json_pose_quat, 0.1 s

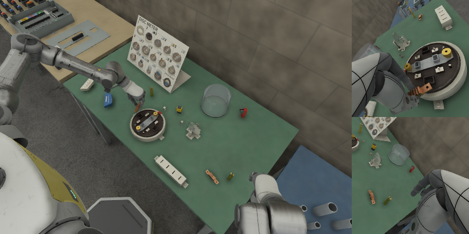R 525 -438 313, 0 0 -100, 87 50 0, 54, tips 11 2 134, 16 99 135, 7 47 80, -11 43 71. L 595 245 86, 2 0 -100, -37 93 -1, 4, tips 16 -35 134, 17 -63 135, 7 -48 68, -11 -47 60. Base. Camera 229 -372 1044, 39 36 -84, 68 -73 1
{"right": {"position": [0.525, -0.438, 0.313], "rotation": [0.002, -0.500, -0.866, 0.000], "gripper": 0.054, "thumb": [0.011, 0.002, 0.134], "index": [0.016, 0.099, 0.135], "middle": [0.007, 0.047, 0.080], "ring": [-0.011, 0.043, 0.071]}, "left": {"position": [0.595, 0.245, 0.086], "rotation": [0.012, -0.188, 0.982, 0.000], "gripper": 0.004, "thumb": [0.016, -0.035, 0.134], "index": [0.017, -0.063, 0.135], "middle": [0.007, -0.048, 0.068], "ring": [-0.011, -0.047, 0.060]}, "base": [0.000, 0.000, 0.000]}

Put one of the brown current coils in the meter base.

{"right": {"position": [0.525, -0.438, 0.312], "gripper": 0.055, "ring": [-0.011, 0.043, 0.070]}, "left": {"position": [0.580, 0.209, 0.090], "rotation": [0.006, -0.072, 0.997, -0.001], "gripper": 0.000, "thumb": [0.017, -0.051, 0.129], "index": [0.020, -0.047, 0.129], "middle": [0.007, -0.048, 0.069]}, "base": [0.000, 0.000, -0.001]}
